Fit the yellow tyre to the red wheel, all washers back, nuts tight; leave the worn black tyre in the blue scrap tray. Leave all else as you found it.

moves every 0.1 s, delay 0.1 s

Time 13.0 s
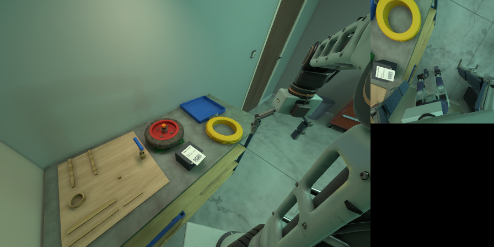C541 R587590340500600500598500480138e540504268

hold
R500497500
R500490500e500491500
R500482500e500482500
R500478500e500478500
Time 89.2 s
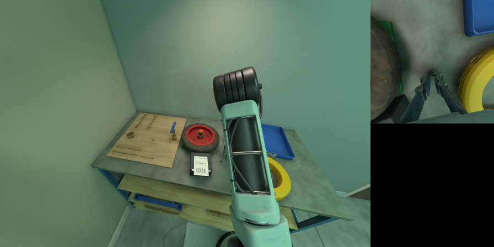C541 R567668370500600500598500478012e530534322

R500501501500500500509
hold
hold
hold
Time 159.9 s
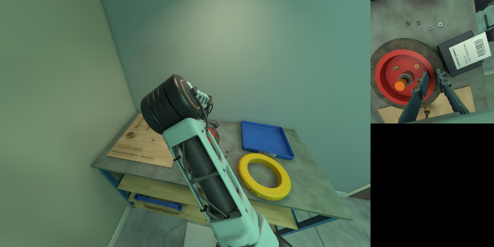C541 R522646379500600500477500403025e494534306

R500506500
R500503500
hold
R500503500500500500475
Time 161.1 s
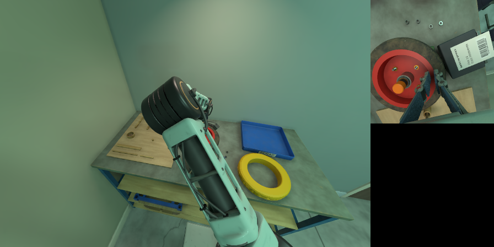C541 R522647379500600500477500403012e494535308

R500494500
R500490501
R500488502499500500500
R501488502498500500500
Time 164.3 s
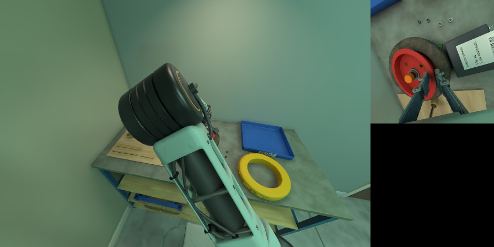C541 R522642380507596527478528406016e493526294

hold
hold
hold
hold
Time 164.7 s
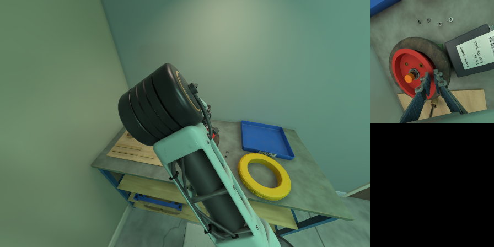C541 R522642380507596527478528406011e493526293

hold
hold
hold
R500500499505500499500
R500501499509500498500
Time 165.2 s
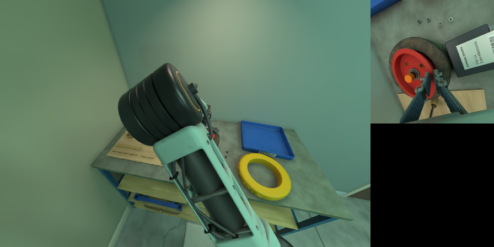C541 R522642380507596528478528407011e493526293

R500500499511500498500
R500500499510500498500
R499501498510500498500
R499502497510500498500
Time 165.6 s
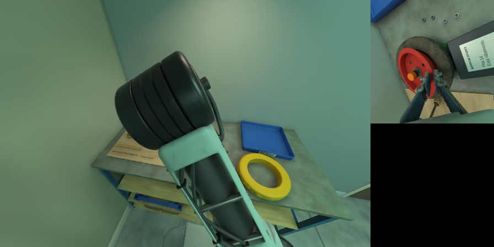C541 R522643380510589544480545413010e495521289

R500503495510500498500
R500500495510500498500
R499494496508501499500
R499490497506500499500
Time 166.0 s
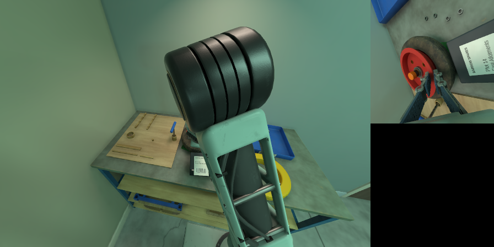C541 R522645378513582555481557420010e508515289

R499489497
hold
R499493497
hold
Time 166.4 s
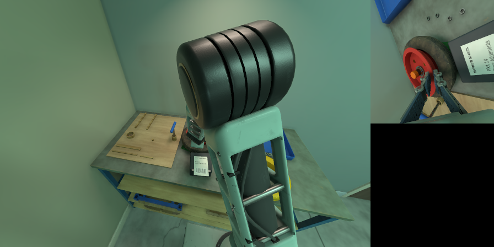C541 R522643379513581558482559421010e511514288

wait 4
R499493496
R498492496
R498492496
R498493496
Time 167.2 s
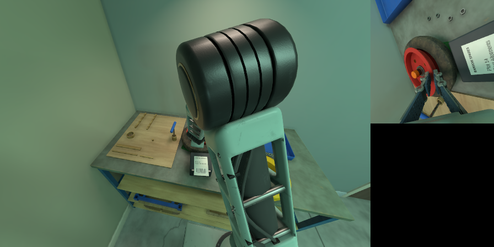C541 R522642379514581558482559422010e511514287

R498493496
hold
hold
R498495495502500500500
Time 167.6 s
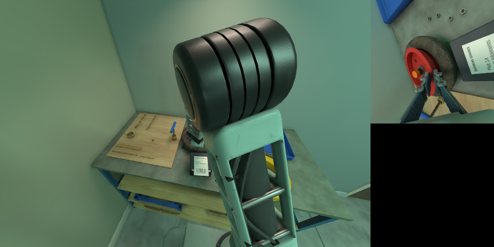C541 R522642379514580558482559422010e510514287

hold
hold
hold
R498494495
R498492495
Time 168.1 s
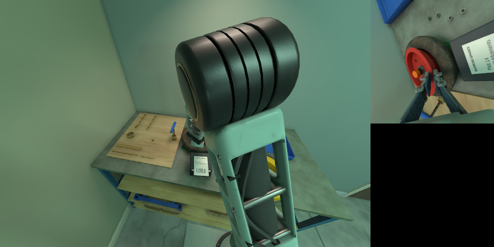C541 R522642379514580558482560422009e511514287

R498491495
hold
hold
R498495494
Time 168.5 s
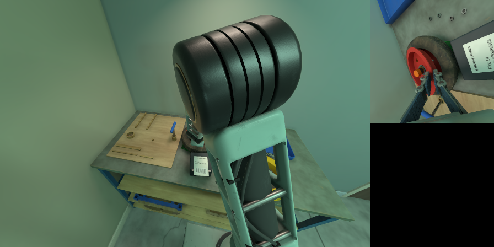C541 R522641379514580559481560422009e511513286

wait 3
R498495494
hold
R498493494
R498492494
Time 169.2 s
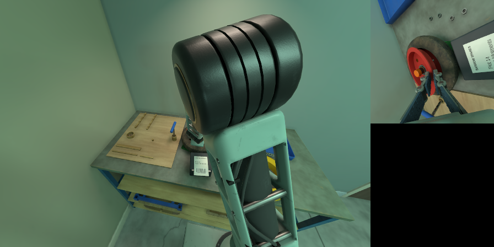C541 R522640379514580559481560422009e510513285

hold
R498497494
hold
hold
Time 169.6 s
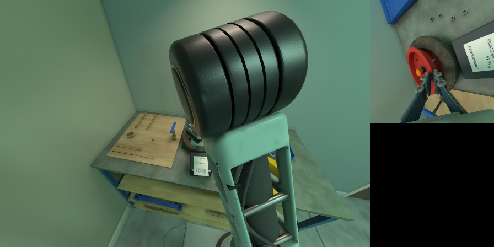C541 R522638379514579560482561423009e510513284

hold
R499499496
R500499497500500500500
R500499498
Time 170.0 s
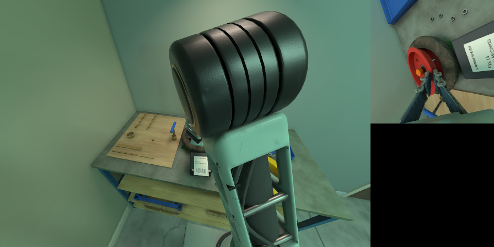C541 R522638379514579560482561423009e510513285

R500499499501500500500
R501500498504500499500
R500499497506500498500
R500498497507501499500
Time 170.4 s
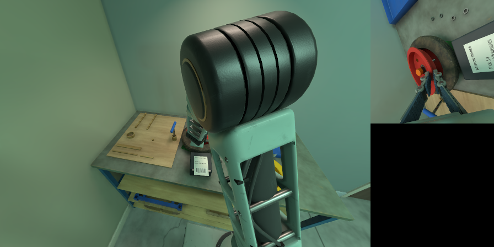C541 R522639379515577563483564425009e513512286

R499498497507501499500
R498498499507500498500
R499499499506500498500
R499499499505499499500
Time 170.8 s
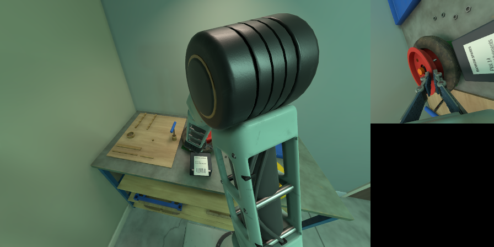C541 R522639378517570569484571432009e514512287

R500500499
hold
R500498500
R500498500502500500500
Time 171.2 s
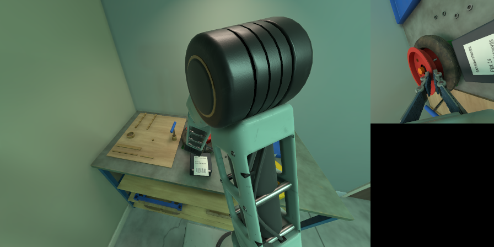C541 R522639378517569571484573433009e514513288

hold
hold
hold
hold
R500487499
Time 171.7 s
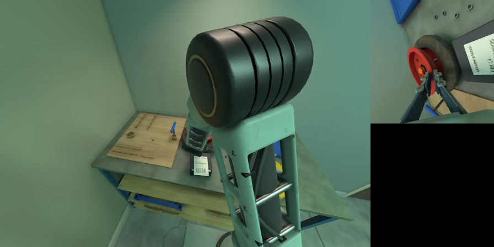C541 R522639378517568571484573434009e514513288

R502477500
R511477504502501499500
R521484510
R529492515
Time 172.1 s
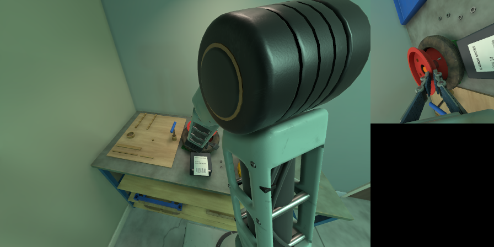C541 R524632379518568571484574434009e517510283

R535496517502500500500
R536499517
R536499518503501499500
R535498517
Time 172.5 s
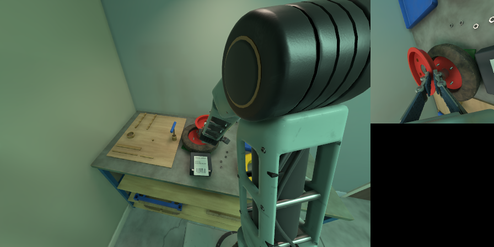C541 R538630385517567572484574435009e524510287

R535499517502500499500
R537498517
R537499517
R535499517502501499500
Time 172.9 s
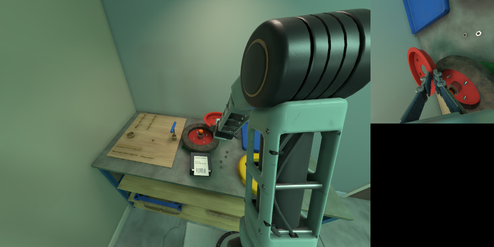C541 R553630393518566573485575436009e532512293

R535501517503501499500
R534506516503500499500
R533512515
R526521513502500499500
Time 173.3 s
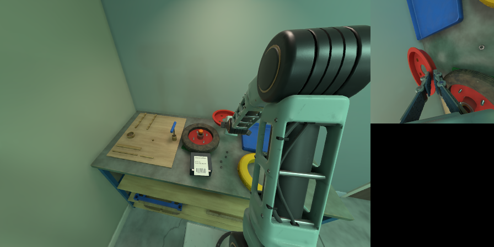C541 R569632401518565574485576437009e542515300

R519529509
R510535505502500499500
R505538502502501499500
R501540500
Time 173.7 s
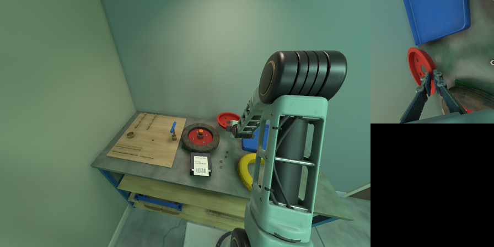C541 R578644405519564575486577438009e549523311

R500538499501500499500e500527527
R500531499e500524522
R499525500e501520517
R500518500e501515512
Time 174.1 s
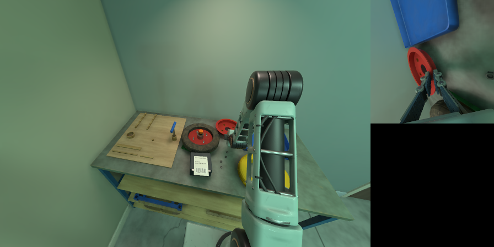C541 R578660405520563575486578439009e550535322

R500512499501500500500
R500506499
R500503500500500500510
R500502500500500500507
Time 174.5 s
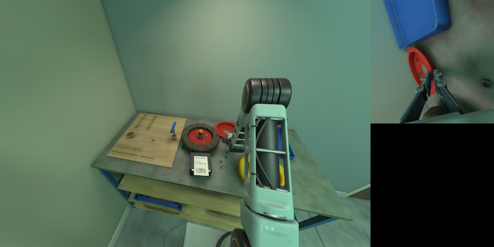C541 R578666405519562576486578439009e551540326

hold
hold
hold
hold
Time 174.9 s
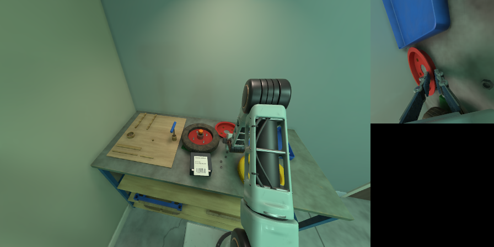C541 R578667405519562576486578439016e551540326

hold
R500499499
R499497497500500500506
R499496496
R499495494
R498494492
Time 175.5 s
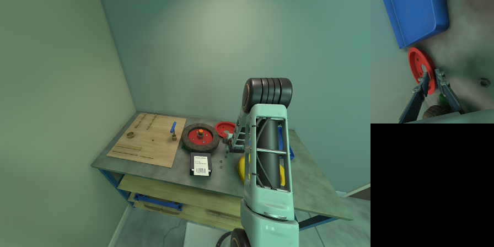C541 R578666404519562576486578439022e551539326

R497492490500500500536
R496487486499499500500
R495481483497498500500
R494476487492493502500
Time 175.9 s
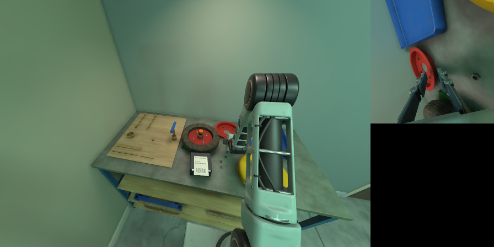C541 R577662400519563575486578439040e551535322

R493476493486488503500
R489480492483485502500
R481485488483485501500
R477489486483485500500
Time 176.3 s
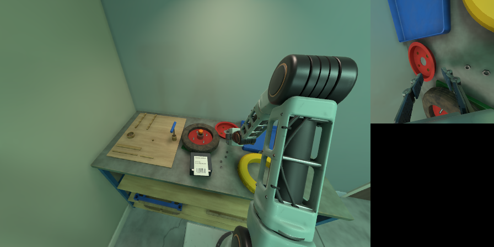C541 R572653395506575565494566425058e557523308

R476490487483485499500
R475490487483485499500e539505483
R473491486483485499500e526507492
R471491485483485498500e513507501
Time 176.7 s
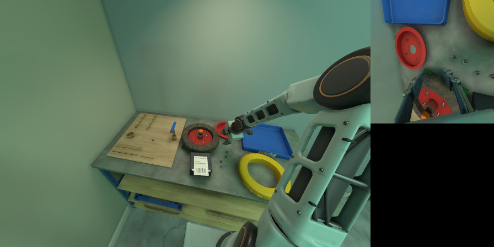C541 R562648389496590544513545411058e571521298

R472491485483485496500e505506507
R473491485484485495500e497506512
R473492486484485495500
R474492486485486494500
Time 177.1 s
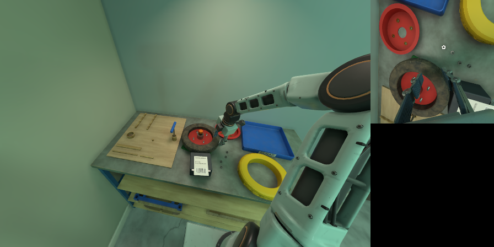C541 R551643382494598520536520409058e573523300

R478493488487488494500
R486496492492492496500
R495499497
hold
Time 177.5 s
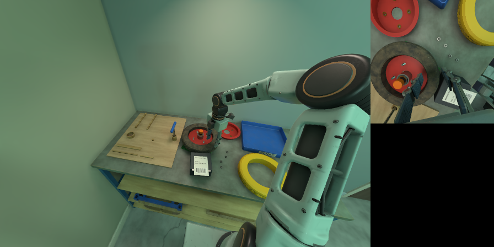C541 R541640377500600501552501415058e569525306

hold
hold
hold
hold
R500509500
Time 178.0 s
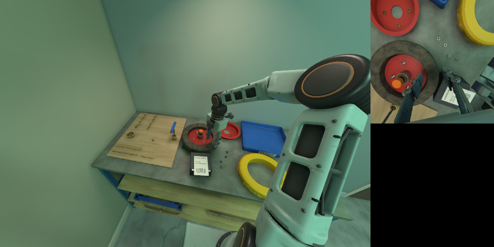C541 R541640377500600501552501415058e569525306

R500518501
R500521501
R500519501
R500517500
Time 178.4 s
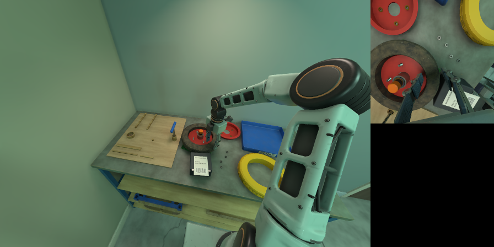C541 R541646378500600501552501415058e569528309

R500515500500499500500
R500510500
R500504500500500500500
hold
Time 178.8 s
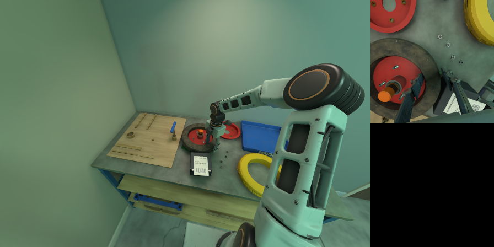C541 R541653378500600500553500415058e569531312

hold
R500500500500500500460
R500500500500500500460
R500500500500500500460
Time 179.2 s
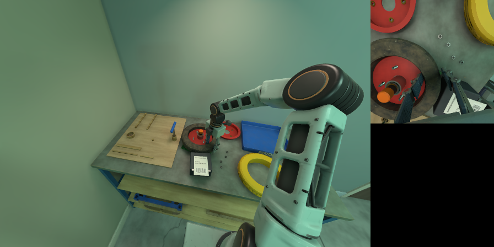C541 R541653378500600500553500415057e569531312

R500500500500500500460
R500500500500500500490
R500500500500500500490
R500500500500500500490
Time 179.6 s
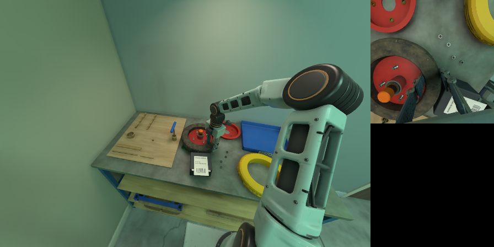C541 R541653378500600500553500415045e569531312

hold
hold
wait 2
R500493501497500498500
R499486501493500496500e495505507
